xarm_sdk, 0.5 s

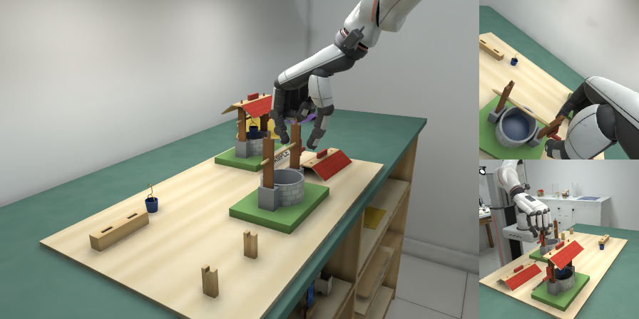R 514 -409 135, 4 1 -100, 100 -1 4, 22, tips 21 36 177, 21 97 178, 9 61 105, -14 57 93, -31 55 84. Base. Camera 211 282 361, 51 -79 -34, -84 -54 -2
arm.set_servo_cartesian([514.2, -409.3, 134.8, 178.0, -0.6, 89.6])
arm.set_gripper_position(135)
arm.move_thumb(21.2, 36.3, 176.6)
arm.move_index(21.3, 97.0, 178.3)
arm.move_middle(9.0, 61.5, 104.7)
arm.move_ring(-13.8, 56.7, 93.5)
arm.move_little(-30.7, 55.4, 84.2)
base.move(0.0, 0.0, 0.0)

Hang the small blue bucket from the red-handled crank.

arm.set_servo_cartesian([513.5, -414.0, 152.7, 178.0, -0.6, 89.6])
arm.set_gripper_position(139)
arm.move_thumb(21.3, 35.8, 176.6)
arm.move_index(21.1, 96.4, 178.2)
arm.move_middle(8.8, 61.7, 105.1)
arm.move_ring(-13.8, 56.8, 93.8)
arm.move_little(-30.2, 55.5, 84.1)
base.move(0.0, -0.2, 0.0)
